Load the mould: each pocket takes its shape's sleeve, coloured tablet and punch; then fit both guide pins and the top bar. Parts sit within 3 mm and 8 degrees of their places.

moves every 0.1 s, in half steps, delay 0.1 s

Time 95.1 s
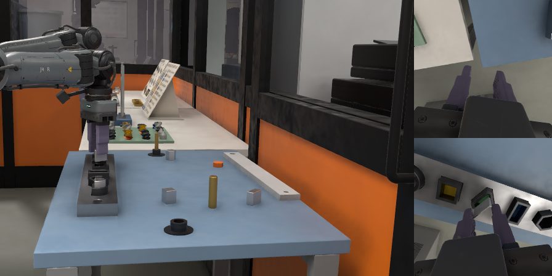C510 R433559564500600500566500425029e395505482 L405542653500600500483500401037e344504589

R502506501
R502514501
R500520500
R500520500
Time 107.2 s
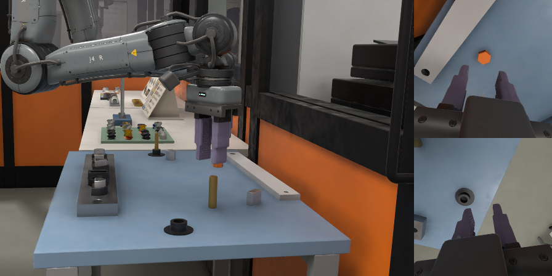C510 R503542474500600500568500426031e418504497 L510556616500600500429500430044e420503612

L497536501
L496554499
L497562498500498500500
L498560499
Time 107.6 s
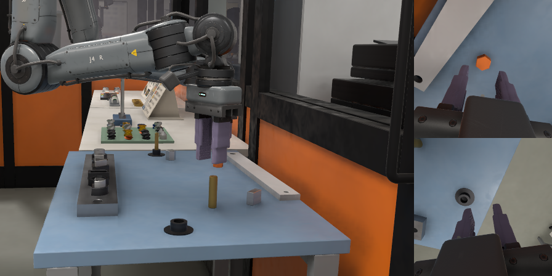C510 R503542474500600500568500426031e418504497 L510567616500600500429500430044e420503613

L499552502500500500472
L501536503
L502518501
L500506500
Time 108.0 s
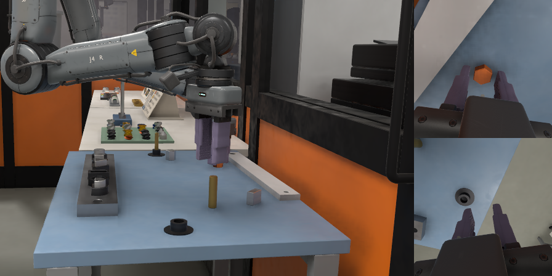C510 R503542474500600500568500426031e418504497 L510575616500600500429500430026e421502613

L500502500
hold
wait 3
L498490499
L496474495
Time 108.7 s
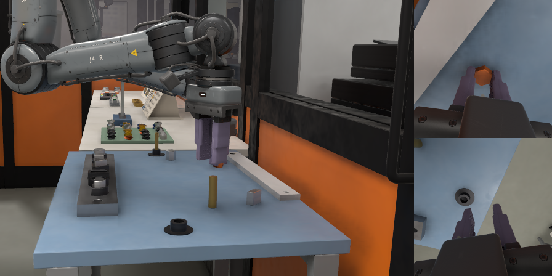C510 R503542474500600500568500426031e418504497 L510575616500600500429500430026e421502613

L481458478
L466448456
L447458434500502500500
L434472418
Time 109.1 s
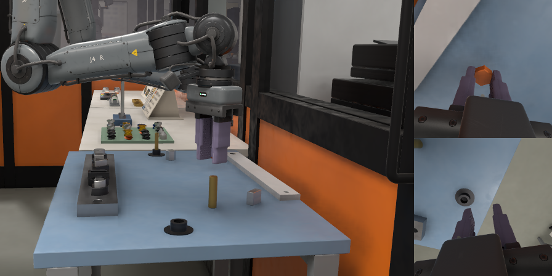C510 R503542474500600500568500426031e418504497 L504565610500600500429500430026e412504611

L428484412
L427492411499502502500
L428496412
L429500411
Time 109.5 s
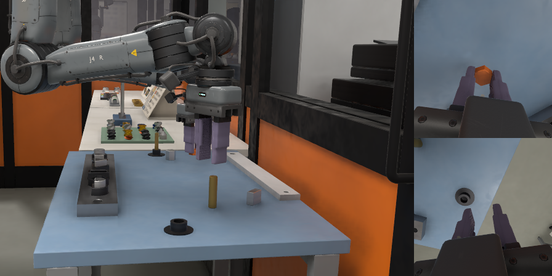C510 R503542474500600500568500426031e418504497 L488562590500600500428500431026e399505612

L428500410500502500500
L429500411
L429500411497502501500
L429500411497502501500
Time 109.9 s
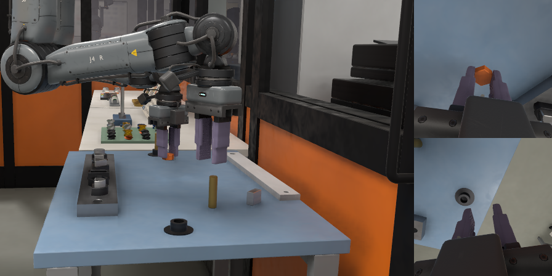C510 R503542474500600500568500426031e418504497 L472562571500600501427501431026e393504616

L428500410
L430500413500502500500
L431500412
L430500413499502502500
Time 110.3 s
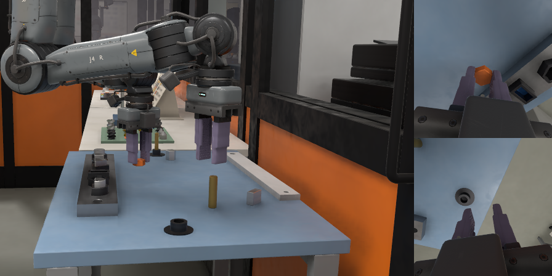C510 R503542474500600500568500426031e418504497 L456562551501600500426501432026e396504618

L434500418
L443500429
L461500450
L478498471
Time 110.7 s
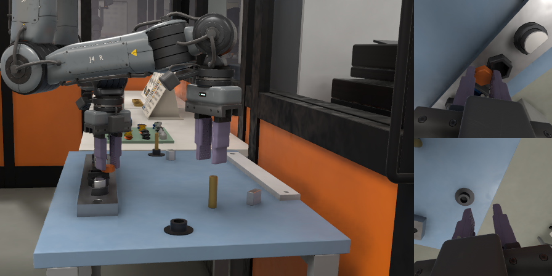C510 R503542474500600500568500426031e418504497 L442562534500600500426500433026e400505614

L490500486500502500500
L498500496
hold
hold
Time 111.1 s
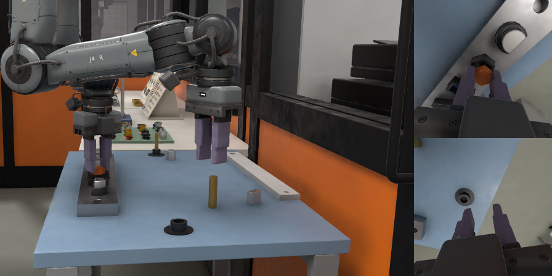C510 R503542474500600500568500426031e418504497 L441562531500600500425500434026e401505613

L499508502499500502500
L501514503
L501518503
L500518500500500500510
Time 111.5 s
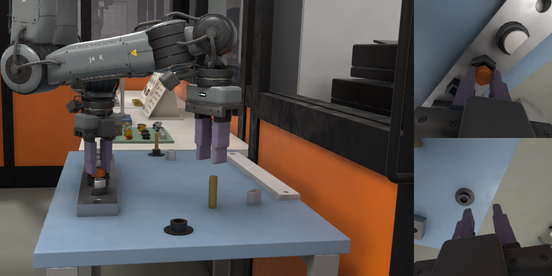C510 R503542474500600500568500426031e418504497 L441565532500600500425499434026e400505613

L500510500500500500508
L500504500
hold
hold
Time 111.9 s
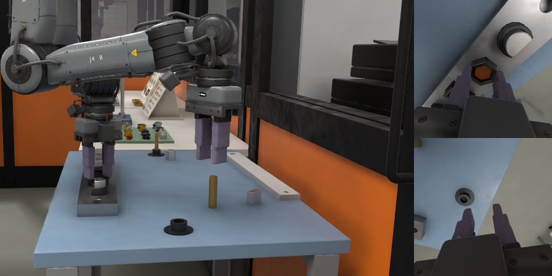C510 R503542474500600500568500426031e418504497 L441566532500600500425499434034e400505612

hold
hold
hold
L502492508
L506484520
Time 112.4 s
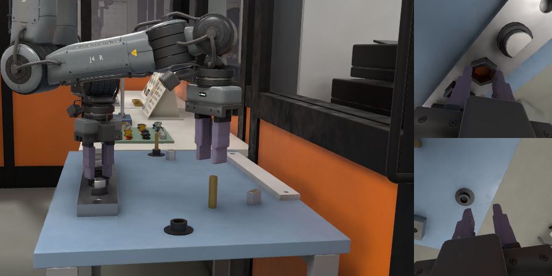C510 R503542474500600500568500426031e418504497 L441566532500600500425499434034e399505613

L516486551
L526492581500498500511
L532498605
L534500613500498500500
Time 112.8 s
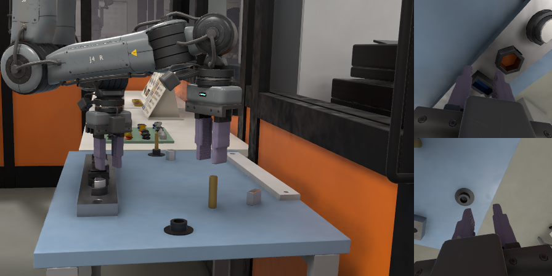C510 R503542474500600500568500426031e418504497 L446563549499600499426499433034e392504622

L535500614500496500500
L535500614
L537500615503498499500
L538500613503496499500
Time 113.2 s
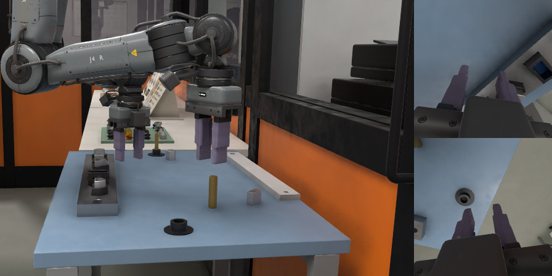C510 R503542474500600500568500426031e418504497 L454563574499600499427499431045e379501625

L538500613
L536500612500498500500
L538500613501498498500
L538502613501496498500
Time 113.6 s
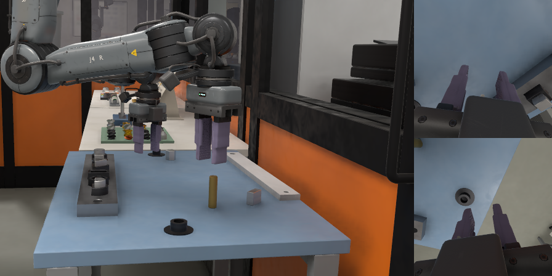C510 R503542474500600500568500426031e418504497 L462563600499600499429499430045e373500615

L537504615
L536506612
L535510604503498499500
L532514590502496501500
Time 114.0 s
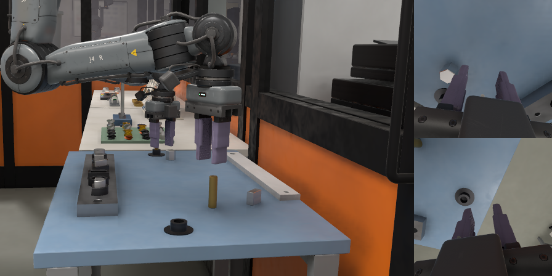C510 R503542474500600500568500426031e418504497 L470565625500600500430500429045e382503606

L523514563
L515512536
L506508516501500498500
hold
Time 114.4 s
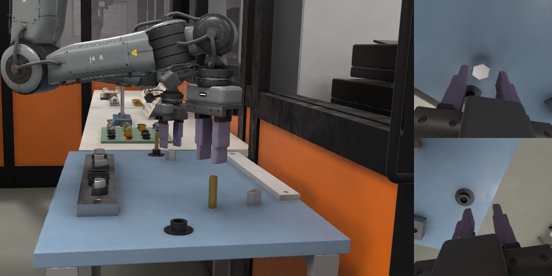C510 R503542474500600500568500426031e418504497 L473567635500600500431499428045e388504606

hold
hold
hold
L500508500500498500500
L500518500
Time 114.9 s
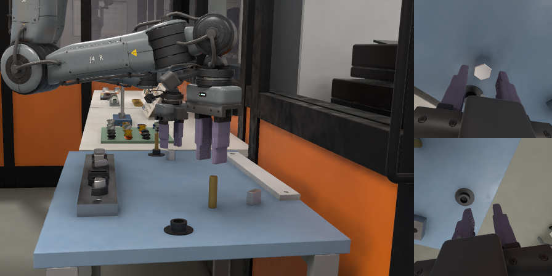C510 R503542474500600500568500426031e418504497 L473567635500600500431500428045e388504607

L500522500
L500518500500500500472
L500512500
L500508500
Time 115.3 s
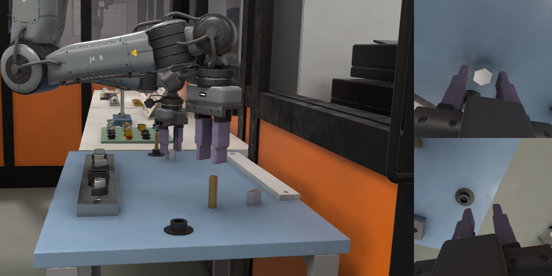C510 R503542474500600500568500426031e418504497 L473572635500600500431500427045e388504608

hold
hold
hold
hold
L499488497
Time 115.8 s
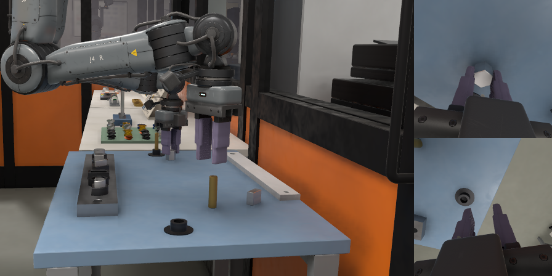C510 R503542474500600500568500426031e418504497 L473572635500600500431500427027e388504608

L497474493
L493458474
L485448450
L475456421500502500500
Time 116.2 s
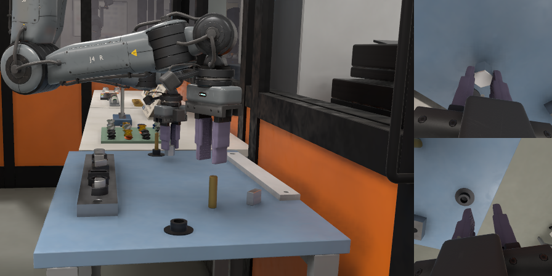C510 R503542474500600500568500426031e418504497 L472565631500600500432500427027e384503606

L470470404500504500500
L468482395
L468490393497502501500
L466496392497502501500e478492548
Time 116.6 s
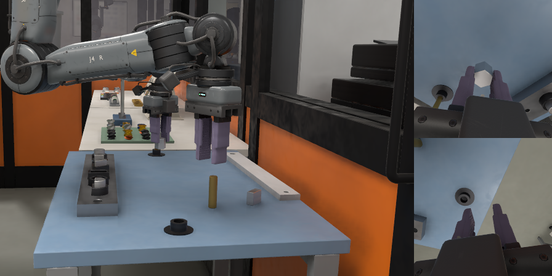C510 R503542474500600500568500426031e418504497 L465559609500600501430501429027e374501612

L467500390498504499500e496496557
L468500393500504500500e512500551
L469498394e528504538
L469500391497502501500e538506525
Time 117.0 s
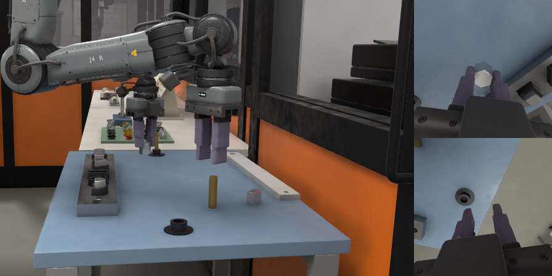C510 R503542474500600500568500426031e418504497 L457559585500600501429501430027e377500625

L467500390e548510515
L468500393500504500500e555512500
L469500394e556512484
L469500391e554512469
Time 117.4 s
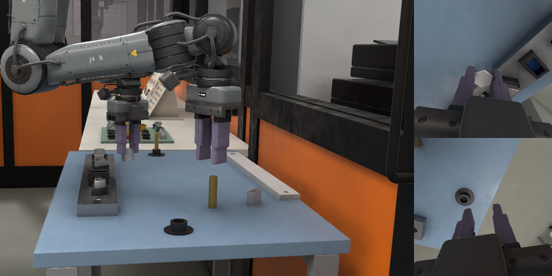C510 R503542474500600500568500426031e418504497 L450559561500600501427501432027e389503626

L469498391497502501500e552512457
L472498400499504502500
L477498415
L485498440
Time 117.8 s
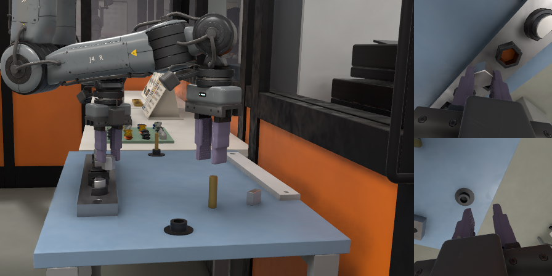C510 R503542474500600500568500426031e418504497 L443559538500600500426500433027e399505616

L490500465498502499500
L495500485
hold
L501498498
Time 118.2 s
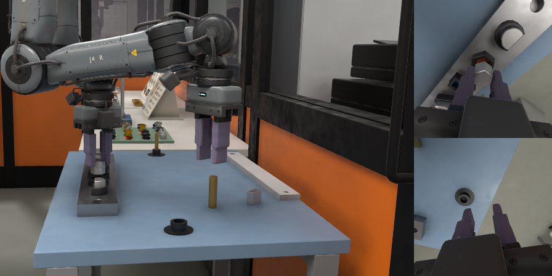C510 R503542474500600500568500426031e418504497 L440559532500600500425500434027e400505613

hold
L500500500
hold
L501504503
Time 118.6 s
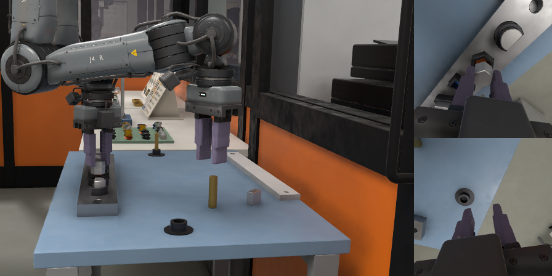C510 R503542474500600500568500426031e418504497 L440559531500600500425500434027e400505613

L501510503502498501500
L501516503
L500518500
L500520500
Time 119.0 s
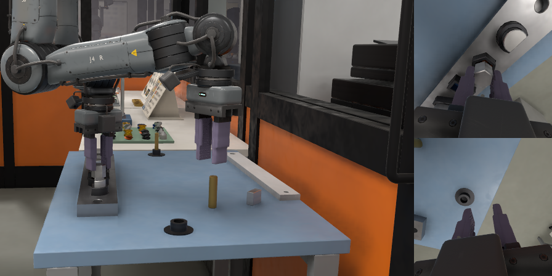C510 R503542474500600500568500426031e418504497 L441562532500600500426500433027e400505613

L499520502
L500516500500500500510
L500508500500500500507
hold
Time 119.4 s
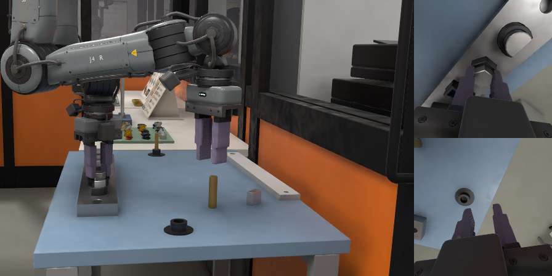C510 R503542474500600500568500426031e418504497 L441566532500600500426500433027e400505612

hold
hold
hold
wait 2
R506500513500498500503 L500484500
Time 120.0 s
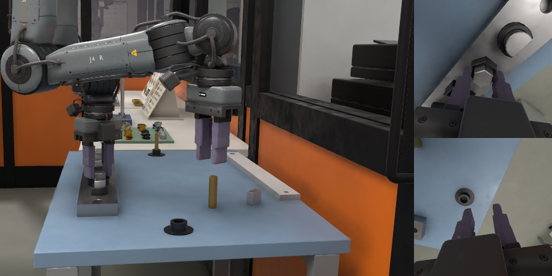C510 R503542474500600500568500426031e418504497 L441566532500600500426500433034e400505612

R514502530500496500500 L501466503
R526510555500492500500 L503448509
R538518577500490500500 L505438522500498500500
R545522596500488500500 L510454557500494500500
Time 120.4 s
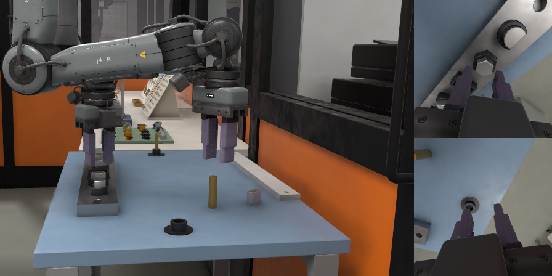C510 R509544485500600500571500430034e420505495 L441555534500600500426500433034e400505615

R548522606500486500500 L516478589500490500500
R549522608501486498500 L520492609502488501500
R550520607501486498500 L521498614502486501500
R548526601502486501500 L520500611500486500500
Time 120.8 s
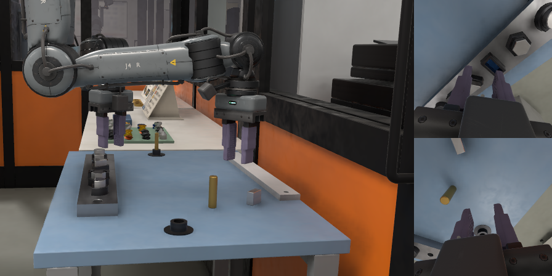C510 R520549509500600499578500438034e431505494 L445552556499600500432500426034e389503627

R543538595502486501500 L520502611501486498500
R533560574501490498500 L522502612501488498500
R522574550501494498500 L522502612500488500500
R513562528501496498500 L520502611500486500500
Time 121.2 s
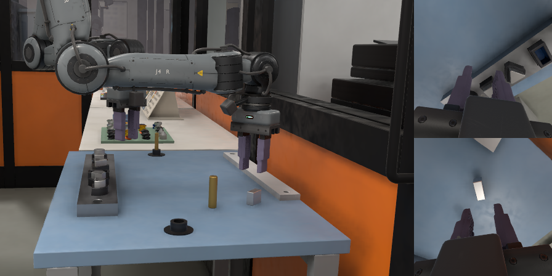C510 R527562525499600499583500444034e442503496 L450552581500600499440499420034e374498630

R508538513 L523500611501486498500
R504518505 L523500611503486499500
L522500612503486499500
L521498614503488499500
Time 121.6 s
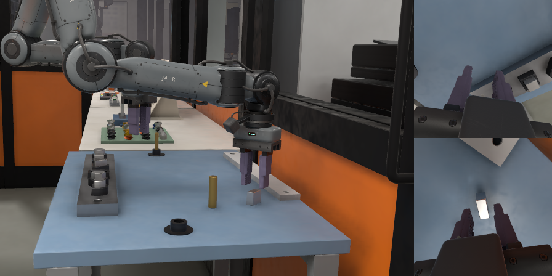C510 R528567527500600500584500445034e444503496 L455552607500600500449500414034e365497619

L520494611500488500500
L522482608500486500500
L524470606502486501500
L524466609503488499500
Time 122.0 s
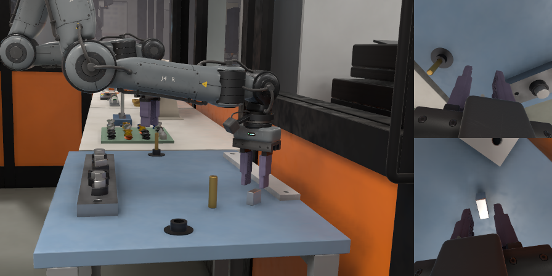C510 R528567527500600500584500445034e444503496 L459548631500600499458499409034e373500608

L521470607501488498500
R500500500 L520478597500488500500
L521486585502490501500
L514492562502494501500
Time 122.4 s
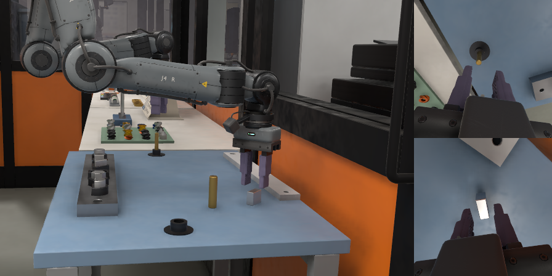C510 R529567527500600500584500445034e444503496 L464543653500600500465500406034e386504610

L506498538500496500500
L503502517
hold
hold
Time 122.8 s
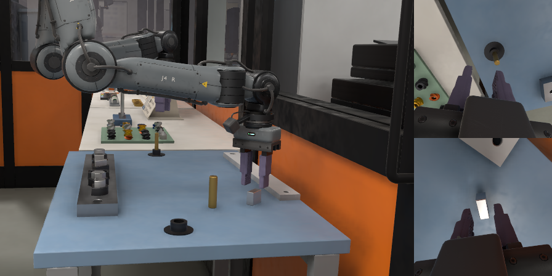C510 R529567527500600500584500445034e444503496 L465543658500600500467500406034e390504611

hold
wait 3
R499500502
hold
hold
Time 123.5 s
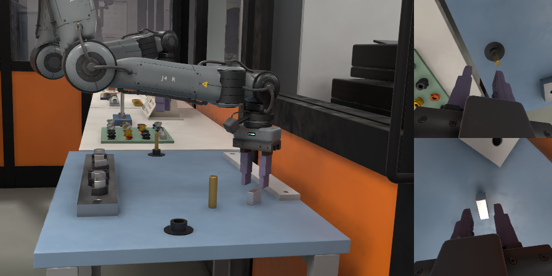C510 R528567527500600500584500445034e444503496 L465543658500600500467500406034e390504611

hold
R500510500
R500518500
R500522500502500501500
